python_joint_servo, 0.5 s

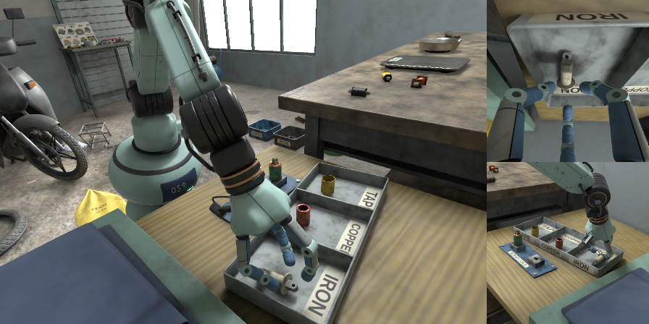R joints 21 31 81 27 37 -107, 625 -180 49, 43 7 -90, 31 92 22, 43, tips 0 -30 147, 25 15 147, -26 15 146. Torso joints 157. Base. Camera 805 -426 407, -64 61 -48, 72 69 -8
arm.servo_j([0.359, 0.545, 1.411, 0.471, 0.650, -1.866])
arm.gripper.move(0.043)
arm.move_thumb(0.000, -0.030, 0.147)
arm.move_index(0.025, 0.015, 0.147)
arm.move_middle(-0.026, 0.015, 0.146)
torso.move(0.157)
base.move(0.000, 0.000, 0.000)

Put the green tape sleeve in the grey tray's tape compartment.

arm.servo_j([0.325, 0.434, 1.442, 0.351, 0.745, -1.708])
arm.gripper.move(0.046)
arm.move_thumb(0.000, -0.031, 0.147)
arm.move_index(0.027, 0.015, 0.147)
arm.move_middle(-0.027, 0.016, 0.146)
